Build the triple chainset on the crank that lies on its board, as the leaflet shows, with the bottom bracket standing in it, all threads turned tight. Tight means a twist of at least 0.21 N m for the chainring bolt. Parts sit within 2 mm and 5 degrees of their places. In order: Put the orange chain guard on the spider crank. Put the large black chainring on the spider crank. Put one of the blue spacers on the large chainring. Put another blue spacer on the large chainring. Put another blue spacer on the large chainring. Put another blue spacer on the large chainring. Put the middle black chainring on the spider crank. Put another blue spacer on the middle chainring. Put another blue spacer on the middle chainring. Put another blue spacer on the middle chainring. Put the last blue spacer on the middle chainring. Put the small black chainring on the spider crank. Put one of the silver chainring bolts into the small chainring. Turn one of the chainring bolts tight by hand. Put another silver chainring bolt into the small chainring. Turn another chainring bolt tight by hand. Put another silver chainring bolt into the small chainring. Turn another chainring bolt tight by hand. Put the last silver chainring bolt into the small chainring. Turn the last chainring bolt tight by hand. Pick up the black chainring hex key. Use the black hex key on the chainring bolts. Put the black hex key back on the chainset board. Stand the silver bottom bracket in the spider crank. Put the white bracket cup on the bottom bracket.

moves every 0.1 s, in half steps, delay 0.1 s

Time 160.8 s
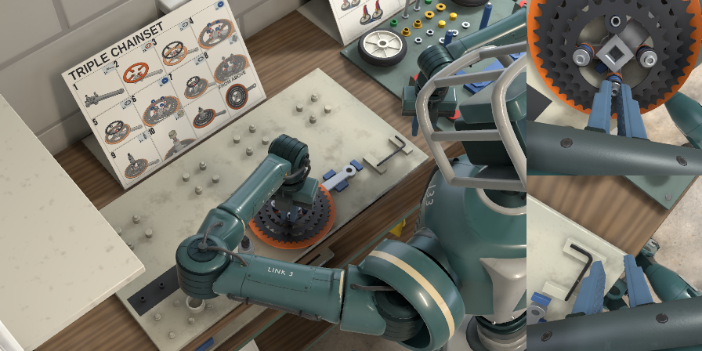C554 R578824505500600500600500493023e648752525 L503826454500600501595501468009e467759388

L500500500500402500500
L499500503500382500500
L499500503500380500500e500500500
L500500500502380499500
L500500500502382499500
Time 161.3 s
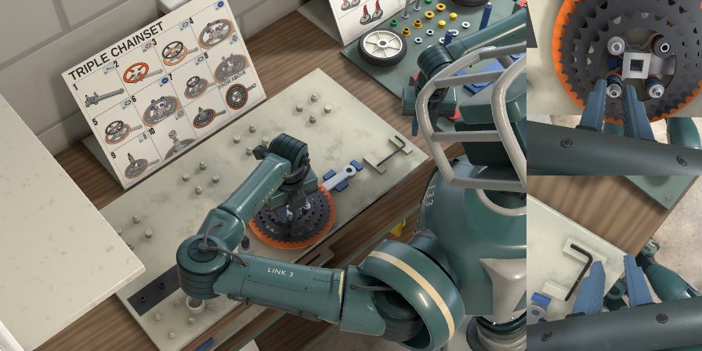C554 R578825505500600500600500493023e648753525 L503826454500600501583500556019e467760388

L500500500500382500500
L500500500500380500500e499500503
L500500500500380500500
L500502500500380500500
L500502500500380500500e498502501
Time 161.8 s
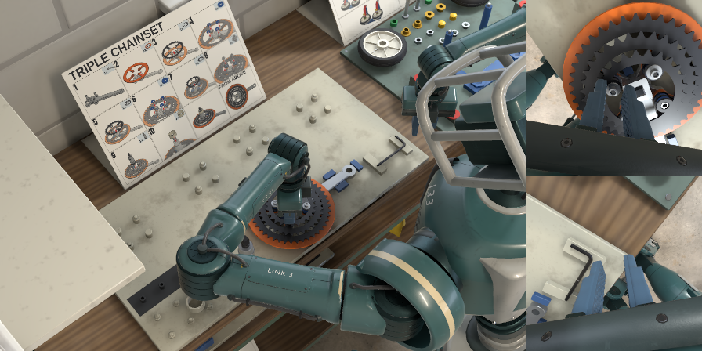C554 R578824505500600500600500493023e648752525 L503826454500600501475499597019e467761388

L500500500503382501500
L500500500503382501500
L500500500500380500500
L500500500500380500500e499502498
L500500500500382500500
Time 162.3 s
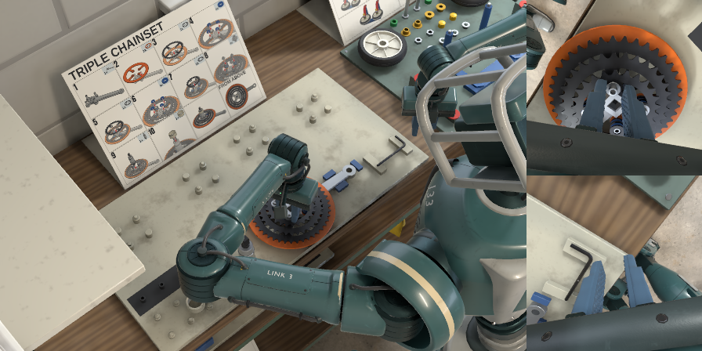C554 R578824505500600500600500493023e648752525 L503826454500600501402500520019e467762388

L499500498502380499500
L500500500502380499500e500498500
L502500499500380500500
L502500499500382500500
L500500500500382500500
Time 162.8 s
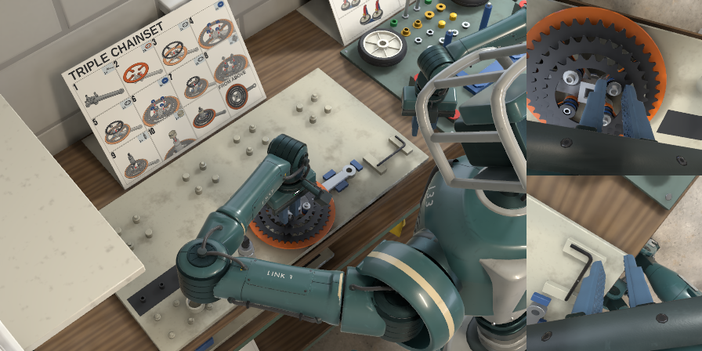C554 R578824505500600500600500493023e648753525 L503826454500600501431501428019e467762387

L500500500500380500500
L500500500500380500500
L500500500500380500500e500500500
L500500500500382500500
L500500500500390500500
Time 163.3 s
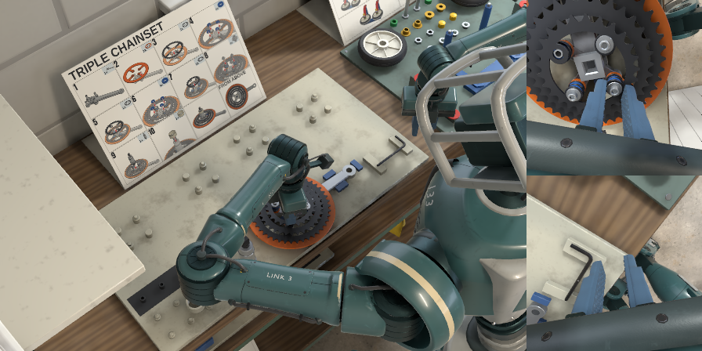C554 R578824505500600500600500493023e648752525 L503826454500600501545501410019e467764387

L500502500500430500500
L500500500500474500500
hold
hold
L500500500500550500481
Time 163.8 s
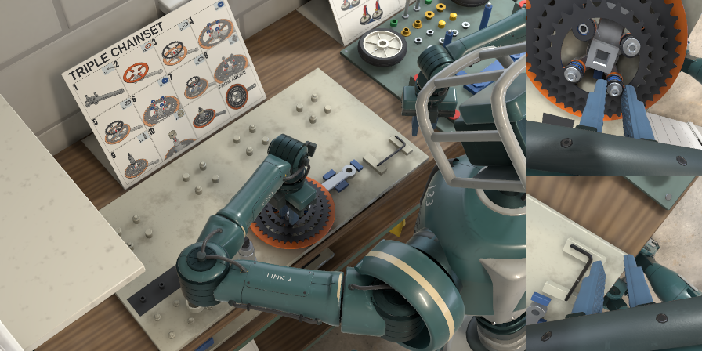C554 R578824505500600500600500493023e648752525 L503826454500600501570501429019e467765387

L500500500500600500500
L500500500500618500500e500492500
L500500500500620500500
L500500500500620500500
L498500501500620500500
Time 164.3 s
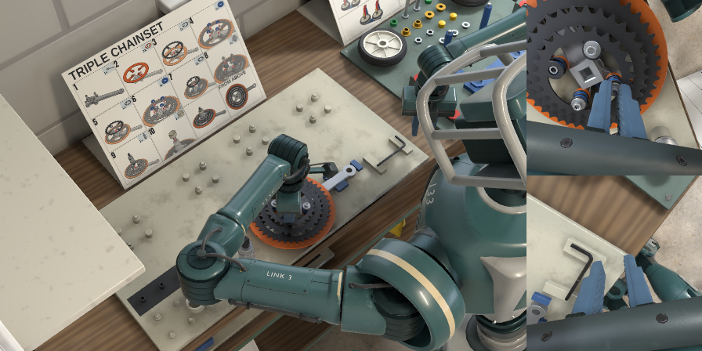C554 R578824505500600500600500493023e648752525 L503826454500600501475501403009e467763387

L498500501500620500500
L498500501500620500500e501490504
L498500501501618502500
L498500501501618502500
L498500501500620500500
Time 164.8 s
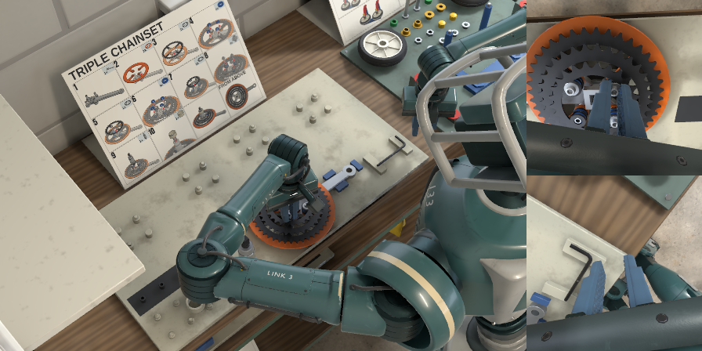C554 R578824505500600500600500493023e648752525 L503826454500600501402500480009e467762387

L498500501498620501500
L498500501498620501500e499492503
L498500501500620500500
L498500501500618500500
L498500501500618500500
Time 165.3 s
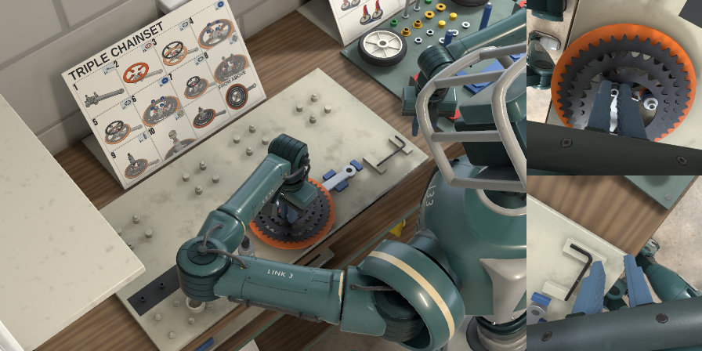C554 R578824505500600500600500493023e648753525 L503826454500600501431500573009e467761388

L498500501500620500500
L498500501500620500500e502492499
L498500501500620500500
L498500501500620500500
L498500501500620500500
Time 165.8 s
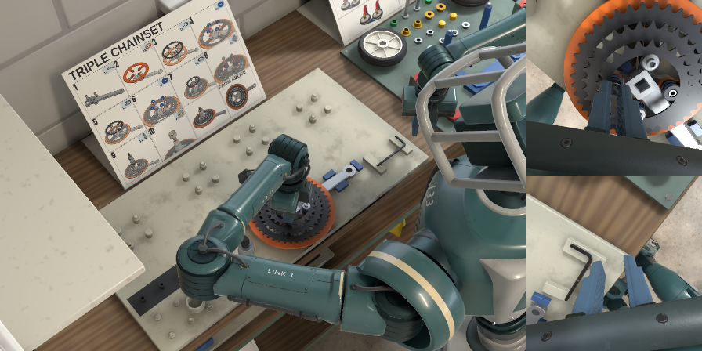C554 R578824505500600500600500493023e648753525 L503826454500600501536499593009e467760388

L498498501498618501500
L498498501498618501500e502494506
L500498500500620500500
L500500500500620500500
L500498500500612500500
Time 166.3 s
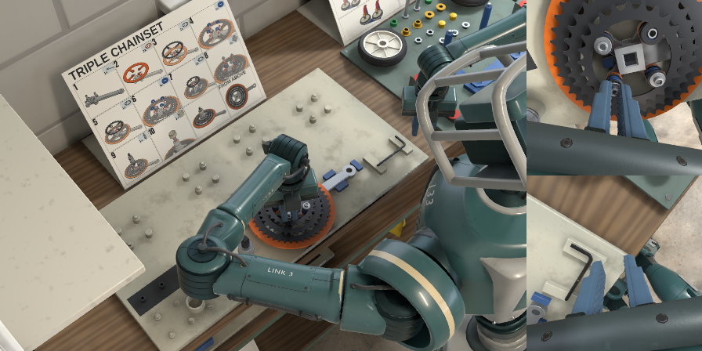C554 R578824505500600500600500493023e648752525 L503826454500600501600500509009e467760388

L500498500500570500500
L500498500500524500500
L500498500500504500500
hold
L500498500500492500510
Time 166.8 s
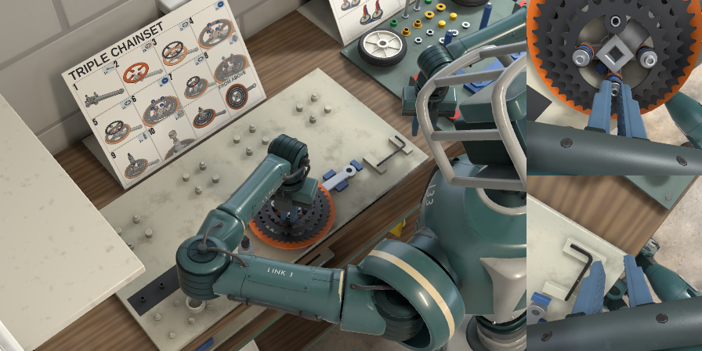C554 R578824505500600500600500493023e648752525 L503826454500600501594500467009e467760388

L500498500500450500500e501492502
L500498500500406500500
L501500502500384500500
L500502500500380500500
L500502500500380500500
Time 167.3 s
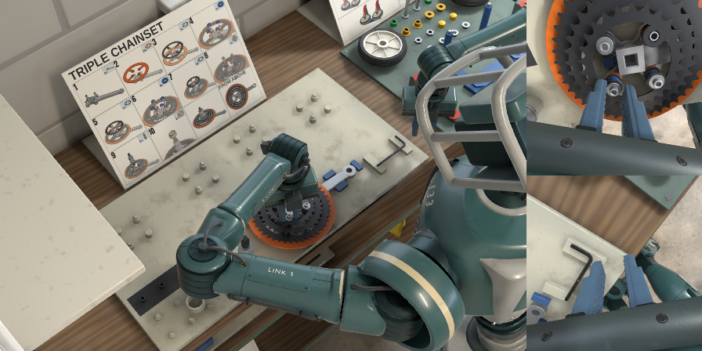C554 R578824505500600500600500493023e648752525 L503826454500600501593500536019e467760388

L500500500500382500500e500500500
L500500500501380502500
L500500500501380502500
L500500500502380499500
L498500501502380499500e498502497
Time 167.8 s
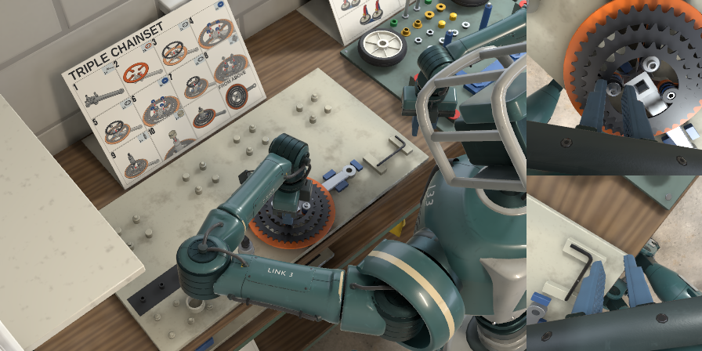C554 R578824505500600500600500493023e648752525 L503826454500600501509499600019e468761388

L500500500500380500500
L500500500500380500500
L500502500502382499500e499500498
L499500498502382499500
L500498500500380500500
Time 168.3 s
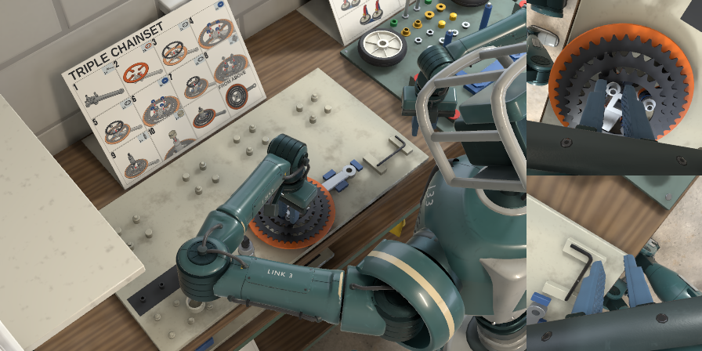C554 R578825505500600500600500493023e648752525 L503826454500600501414500551019e467761388

L500500500500380500500
L500500500500380500500
L501500497500380500500
L502500499500382500500e499496498
L500500500500382500500
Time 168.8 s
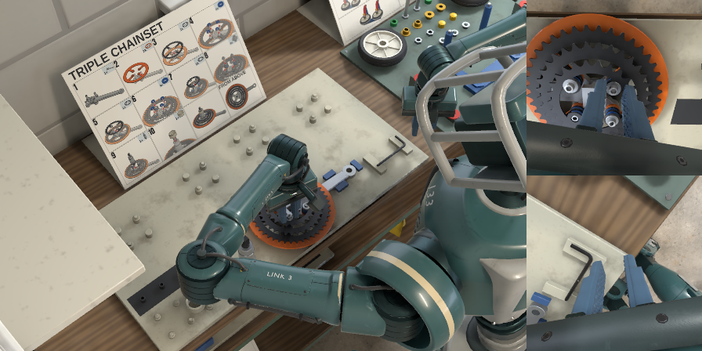C554 R578824505500600500600500493023e648752525 L503826454500600501417501445019e467763387

L500500500500380500500
L500502500500380500500
L500500500500380500500
L501500502500380500500
L500500500500380500500e500502500
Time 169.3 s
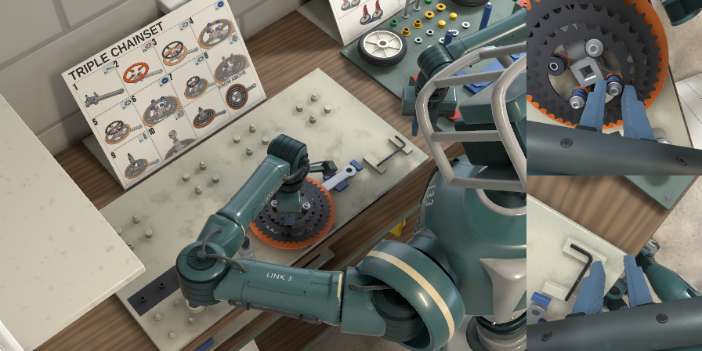C554 R578824505500600500600500493023e648752525 L503826454500600501514501401019e467764387

L500500500500390500500
L500500500500430500500
hold
hold
hold
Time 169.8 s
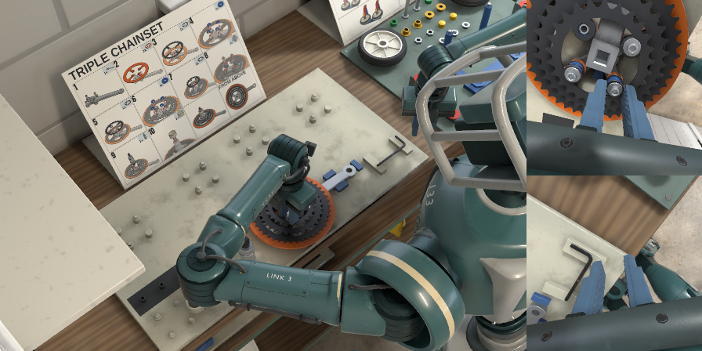C554 R578825505500600500600500493023e648752525 L503826454500600501571501429019e467765387

L500500500500550500481
L500500500500600500500
L500500500498618501500e499488503
L500500500500618500500
L500500500500620500500
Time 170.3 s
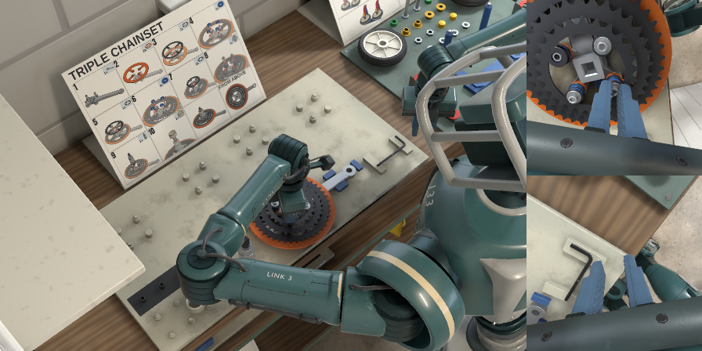C554 R578825505500600500600500493023e648752525 L503826454500600501509501400009e467764387

L498500501500620500500
L498500501500620500500
L498500501500618500500e499492498
L498500501500620500500
L498500501500620500500
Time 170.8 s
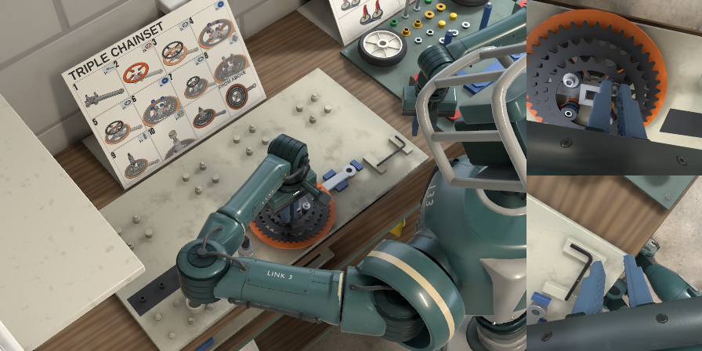C554 R578824505500600500600500493023e648752525 L503826454500600501409501459009e467762388

L498500501500620500500
L498500501500620500500
L498500501500620500500e498490501
L498500501500620500500
L498500501500618500500
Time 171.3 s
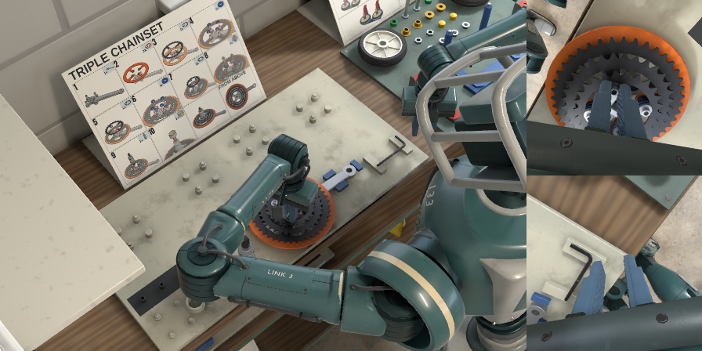C554 R578825505500600500600500493023e648753525 L503826454500600501424500565009e467761388

L498500501500618500500
L498500501500620500500
L498500501500620500500
L498500501500620500500e501492502
L498500501500618500500
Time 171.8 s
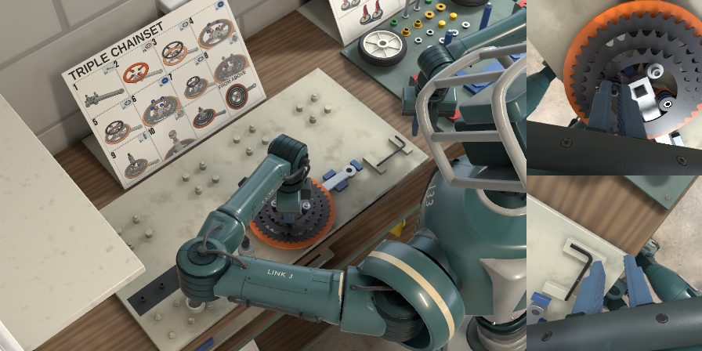C554 R578824505500600500600500493023e648753525 L503826454500600501514499599009e467761388

L498500501500618500500
L498500501498620501500
L500500500499620503500
L500500500500620500500e501492502
L500500500500620500500
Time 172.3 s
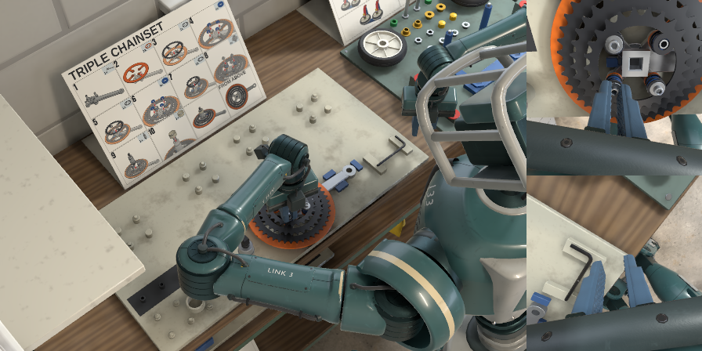C554 R578825505500600500600500493023e648752525 L503826454500600501595500531009e467760388

L500500500500612500500
L500500500500570500500
hold
hold
hold
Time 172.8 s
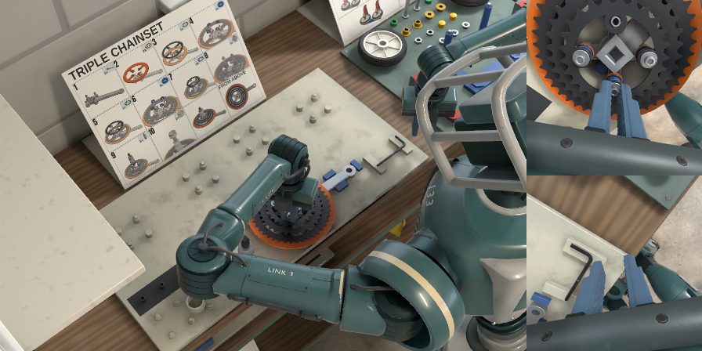C554 R578824505500600500600500493023e648752525 L503826454500600501595500468009e467760388

L500500500500450500510
L500500500500402500500
L500500500500382500500e500498500
L498500501500380500500
L499500503500382500500
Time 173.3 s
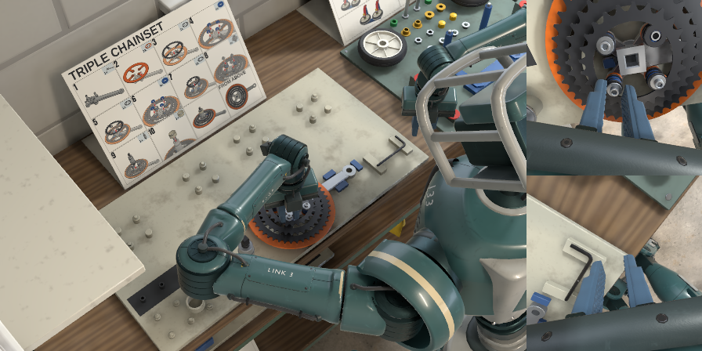C554 R578825505500600500600500493023e648753525 L503826454500600501589500546019e467760388

L500500500500380500500
L500500500500380500500
L500500500503382501500e501500502
L500500500503382501500
L500500500500380500500
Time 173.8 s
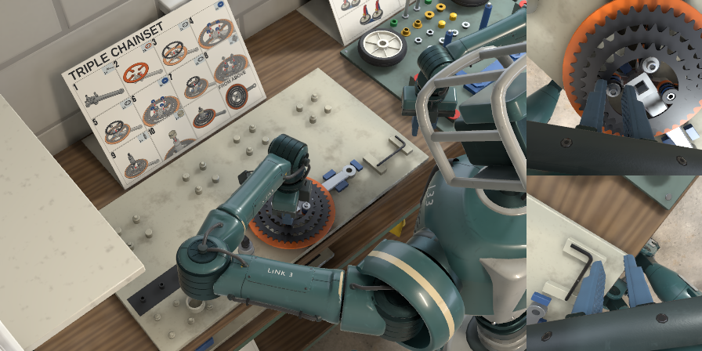C554 R578824505500600500600500493023e648752525 L503826454500600501498499600019e467761388

L500500500499380498500
L500500500502380499500e500500500
L499500498501382502500
L500500500500382500500
L500500500502380499500
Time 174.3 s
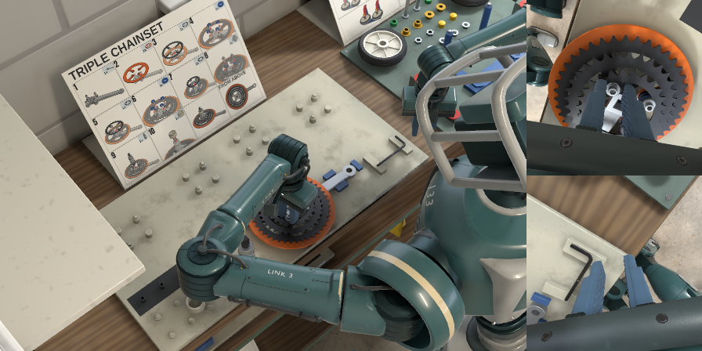C554 R578824505500600500600500493023e648752525 L503826454500600501409500542019e467762388

L500500500500380500500e499500498
L502500499500380500500
L500500500501380502500
L499500498501380502500
L500500500500382500500
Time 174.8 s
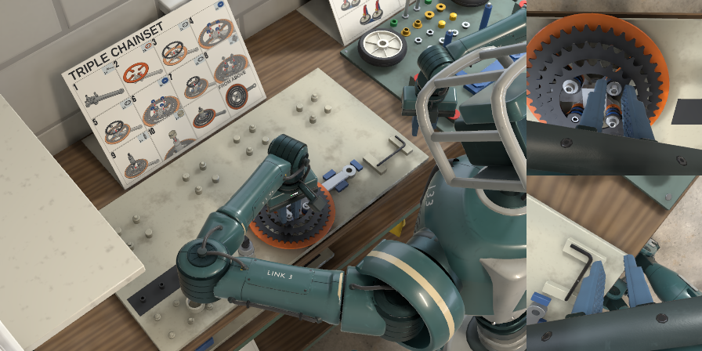C554 R578824505500600500600500493023e648752525 L503826454500600501417500445019e467762388

L500500500502382499500e501500502
L500500500502380499500
L502500499500380500500
L502502499500382500500
L501500502500380500500
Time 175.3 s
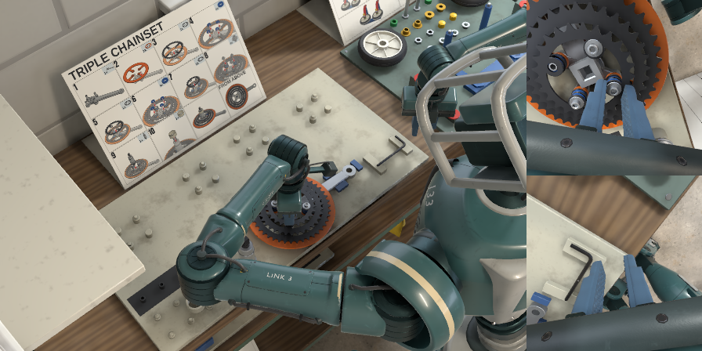C554 R578824505500600500600500493023e648752525 L503827454500600501524501403019e467764387

L500500500500388500500e499498498
L500500500500430500500
L500500500500476500500
hold
hold
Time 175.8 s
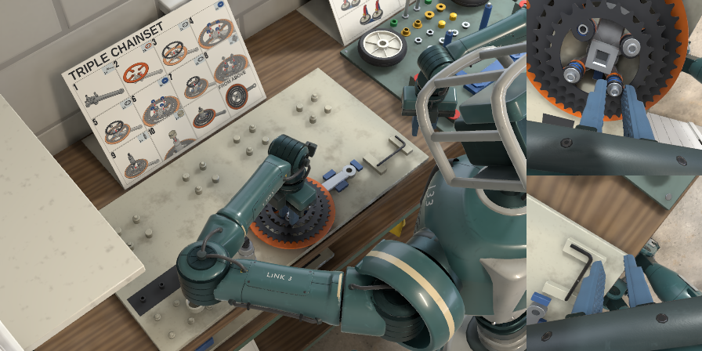C554 R578824505500600500600500493023e648752525 L503827454500600501570501429019e467764387

L500500500500550500481
L500500500500600500500
L500500500500618500500
L500500500500618500500
L500500500500620500500
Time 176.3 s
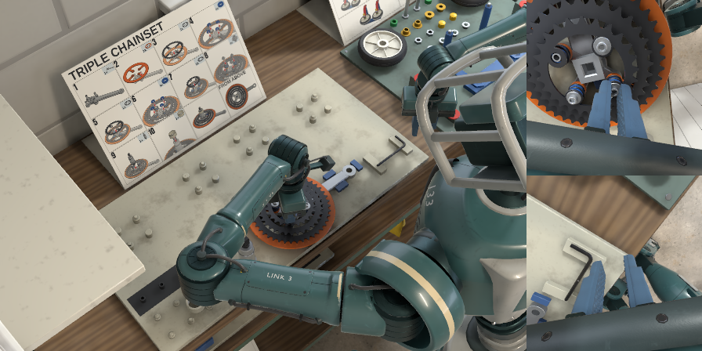C554 R578824505500600500600500493023e648752525 L503827454500600501508501400009e467764387

L498500501498620501500e501492504
L498500501498620501500
L498500501500620500500
L498500501500620500500e499492498
L498500501500618500500
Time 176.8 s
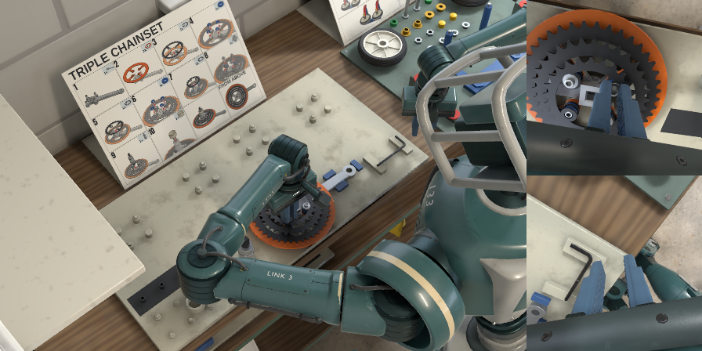C554 R578824505500600500600500493023e648752525 L503827454500600501414500450009e467763388

L498500501500618500500
L498500501500620500500
L498500501500620500500
L498500501500620500500e499490503
L498500501500620500500
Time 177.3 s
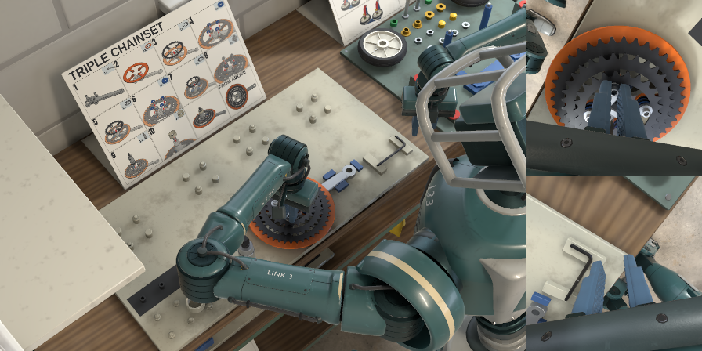C554 R578824505500600500600500493023e648752525 L503827454500600501424499565009e467761388

L498500501500620500500
L498500501500618500500
L498500501498618501500
L498500501498620501500
L498500501500620500500e502494503
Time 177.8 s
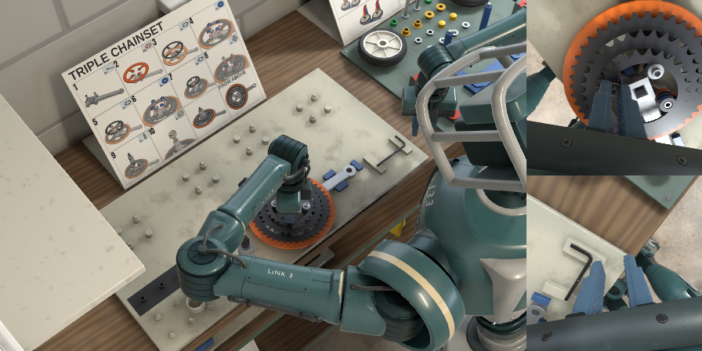C554 R578824505500600500600500493023e648752525 L503827454500600501513499599009e467761388

L498500501500620500500
L498500501500620500500
L498500501500620500500
L498500501500618500500e500492500
L500500500500618500500
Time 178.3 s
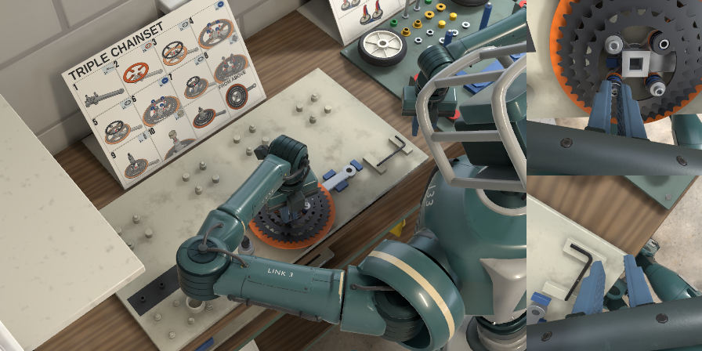C554 R578824505500600500600500493023e648752525 L503827454500600501595499531009e467760388

L500500500500612500500
L500500500500570500500
L500500500501526502500
hold
L500500500500500500500
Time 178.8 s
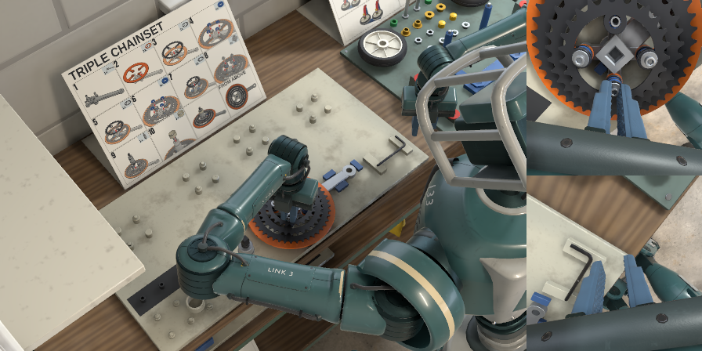C554 R578824505500600500600500493023e648752525 L503827454500600501594500467009e467759388

hold
L500500500500490500510
L500500500500450500500
L500500500500406500500
L500500500500384500500e500496500
L501500502500380500500
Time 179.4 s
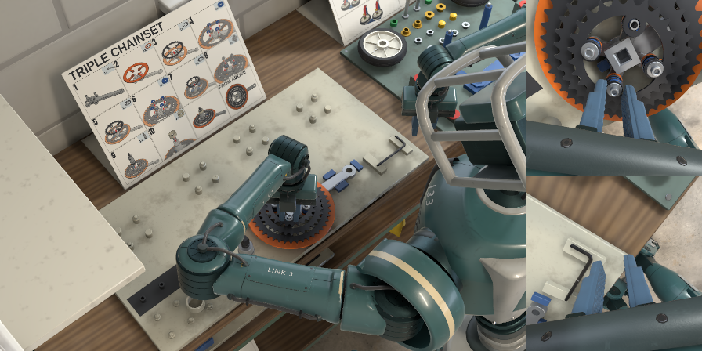C554 R578824505500600500600500493023e648752525 L503827454500600501600500503019e467760388

L501500502500382500500
L500500500502382499500
L497500499502380499500
L498500501500380500500
L500500500500380500500e499500503
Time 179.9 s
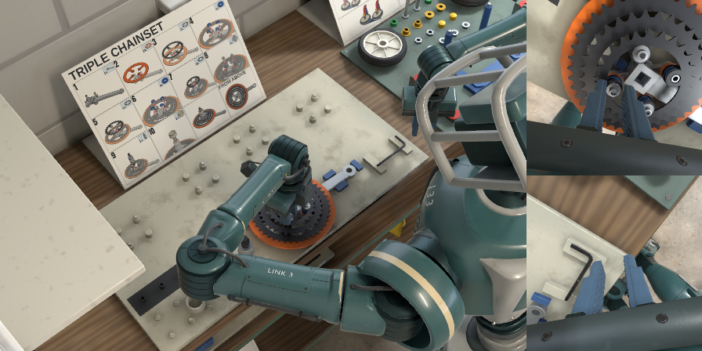C554 R578824505500600500600500493023e648752525 L503827454500600501541499591019e467761388

L502500499500380500500
L500500500502380499500
L500500500502382499500
L500500500500382500500e498496501
L500500500500380500500
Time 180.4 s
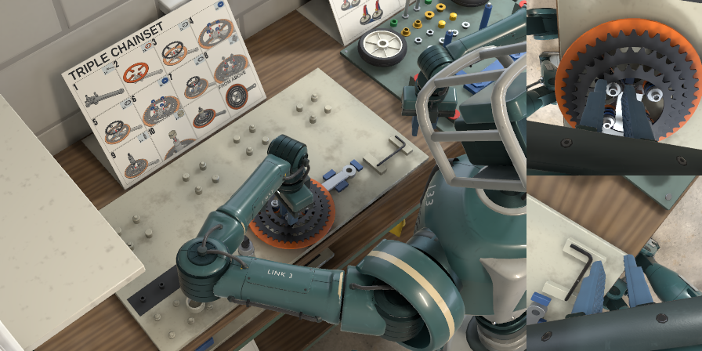C554 R578824505500600500600500493023e648752525 L503827454500600501436499577019e467762388

L500500500501380502500
L499500498500380500500
L500500500500380500500
L500500500500380500500
L500500500501382502500e500502500
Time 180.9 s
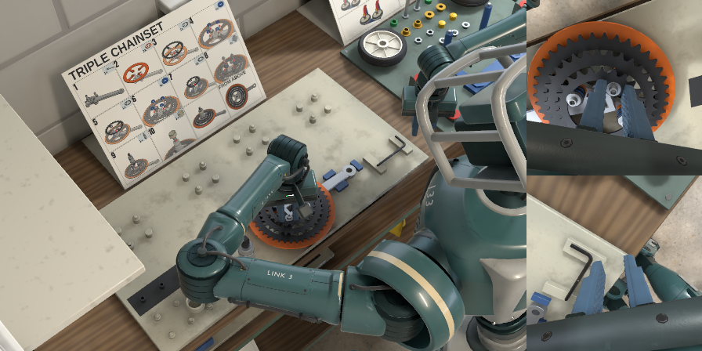C554 R578824505500600500600500493023e648752525 L503827454500600501403500475019e467763388

L499500498501390502500
L500500500500430500500
hold
L501500502500496500500
L500500500
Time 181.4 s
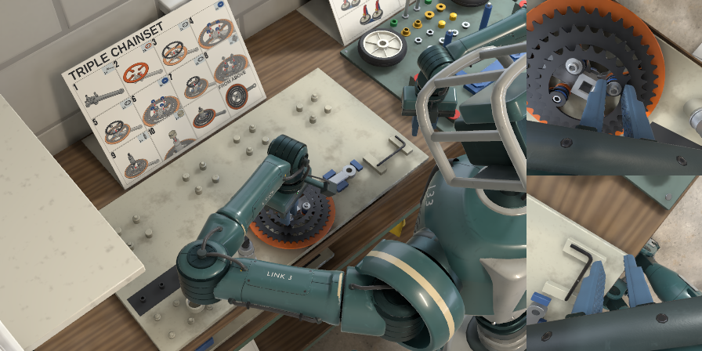C554 R578824505500600500600500493023e648752525 L503827454500600501446501416019e467763388

hold
L500500500500510500481
L500500500500550500500
L500500500500594500500
L500500500500616500500e499490498
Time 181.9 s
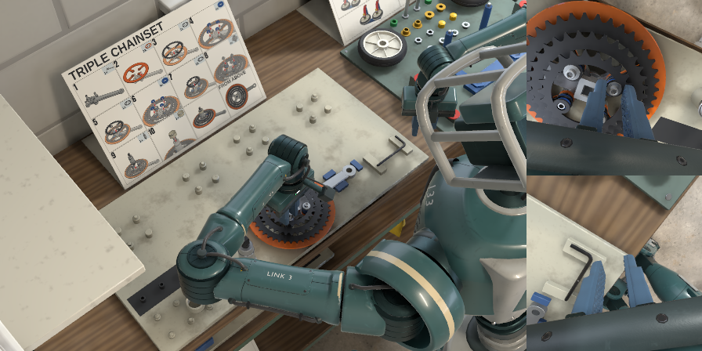C554 R578824505500600500600500493023e648752525 L503827454500600501420500440018e467763387

L500500500500620500500
L497500499498618501500
L497500499498618501500
L497500499498620501500
L497500499500620500500
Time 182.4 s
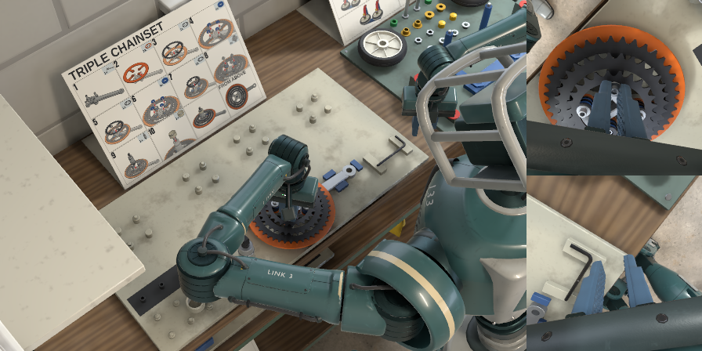C554 R578824505500600500600500493023e648752525 L503827454500600501411499546009e467762388

L497500499500620500500e499490503
L497500499498620501500
L497500502498618501500
L497500502498618501500
L497500502500620500500
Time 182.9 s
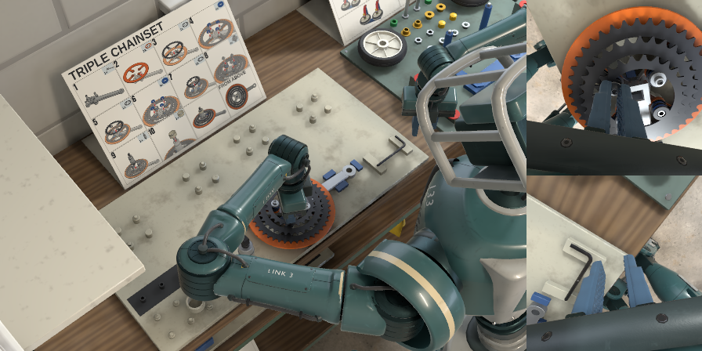C554 R578824505500600500600500493023e648752525 L503827454500600501503499600009e467761388

L497500502500620500500
L497500502501620502500e501492502
L497500502501618502500
L498500504500618500500
L499500503500620500500
